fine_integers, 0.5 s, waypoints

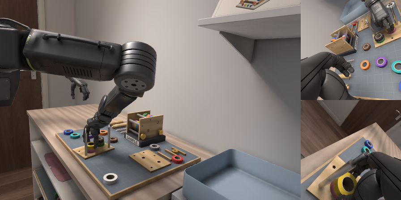R 367 -68 56, 0 0 -100, -12 99 0, 37, tips 13 14 105, 20 64 105, 6 63 105, -8 36 47, -18 35 43. L 440 214 191, 0 0 -100, -52 85 0, 53, tips 13 -6 105, 20 -71 105, 5 -72 105, -8 -34 55, -18 -33 50. Base. Camera 19 -768 401, 67 71 -20, 73 -68 6
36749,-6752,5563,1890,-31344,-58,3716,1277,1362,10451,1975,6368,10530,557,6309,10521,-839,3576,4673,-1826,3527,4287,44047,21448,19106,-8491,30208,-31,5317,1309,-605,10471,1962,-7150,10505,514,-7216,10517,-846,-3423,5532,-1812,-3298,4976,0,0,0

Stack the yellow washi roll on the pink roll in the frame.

36757,-6710,5446,1879,-31355,-60,4176,1265,1105,10448,2001,6651,10522,557,6589,10524,-848,3596,4646,-1795,3527,4286,44041,21456,19098,-8490,30214,-33,5319,1299,-608,10471,1959,-7165,10505,509,-7244,10537,-848,-3425,5547,-1801,-3303,4944,-1,1,0
